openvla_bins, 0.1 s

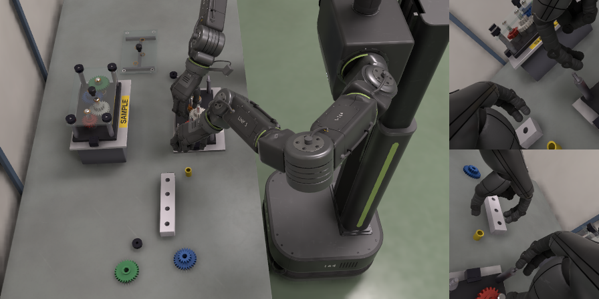R -99 -111 1385, 1 59 81, -69 58 -43, 29, tips 13 19 105, 20 60 105, 6 60 105, -8 34 55, -18 33 50. L -90 -8 1330, -5 60 80, 100 0 6, 45, tips 12 -10 104, 20 -68 105, 5 -68 106, -8 -34 56, -18 -33 50. Base. Camera 1173, 0 -60 -80

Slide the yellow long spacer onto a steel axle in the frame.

128 146 120 128 121 122 92 128 128 128 128 128 128 128 128 128 128 128 128 128 128 128 128 144 119 128 124 122 144 128 128 128 128 128 128 128 128 128 128 128 128 128 128 128 128 128 128
